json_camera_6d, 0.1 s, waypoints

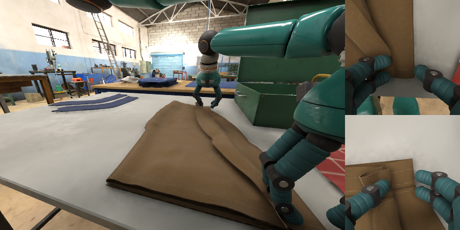R 152 -53 546, 14 76 64, 95 8 -31, 31, tips 0 -25 146, 12 24 146, -12 23 147. L 157 103 137, -2 94 35, 95 12 -27, 29, tips 0 23 145, 12 -23 147, -12 -22 146. Base. Head 0 20. Camera 170, 0 -94 -34
{"right": {"position": [0.152, -0.053, 0.546], "rotation": [0.282, -0.651, 0.705, 0.949, 0.079, -0.306], "gripper": 0.031, "thumb": [0.000, -0.025, 0.146], "index": [0.012, 0.024, 0.146], "middle": [-0.012, 0.023, 0.147]}, "left": {"position": [0.157, 0.103, 0.137], "rotation": [0.298, -0.328, 0.896, 0.954, 0.122, -0.273], "gripper": 0.029, "thumb": [0.000, 0.023, 0.145], "index": [0.012, -0.023, 0.147], "middle": [-0.012, -0.022, 0.146]}, "base": [0.000, 0.000, 0.000], "head": [0.000, 0.348]}

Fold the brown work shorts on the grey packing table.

{"right": {"position": [0.163, -0.050, 0.543], "rotation": [0.280, -0.650, 0.707, 0.949, 0.076, -0.307], "gripper": 0.031, "thumb": [0.000, -0.024, 0.146], "index": [0.012, 0.022, 0.146], "middle": [-0.012, 0.023, 0.147]}, "left": {"position": [0.166, 0.104, 0.135], "rotation": [0.294, -0.328, 0.898, 0.956, 0.118, -0.270], "gripper": 0.029, "thumb": [0.000, 0.023, 0.145], "index": [0.012, -0.022, 0.147], "middle": [-0.012, -0.022, 0.146]}, "base": [0.000, 0.000, -0.001], "head": [0.002, 0.349]}
